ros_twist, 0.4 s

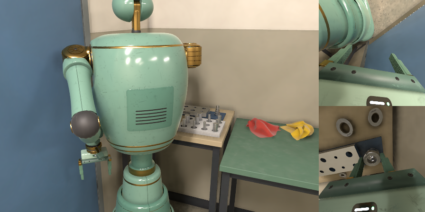R 595 -234 956, 7 -6 -100, 64 77 0, 47. L 33 205 775, 0 0 -100, 0 100 0, 110. Base. Camera -1053 256 1448, 90 -29 -31, -31 -95 0

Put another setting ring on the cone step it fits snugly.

right_twist: {linear: {x: 0.050, y: -0.051, z: -0.018}, angular: {x: 0.00, y: 0.00, z: 0.00}}
right_gripper: {position: 0.037}
left_twist: {linear: {x: 0.000, y: 0.000, z: 0.000}, angular: {x: 0.00, y: 0.00, z: 0.00}}
left_gripper: {position: 0.110}
cmd_vel: {linear: {x: 0.000, y: 0.000}, angular: {z: 0.000}}
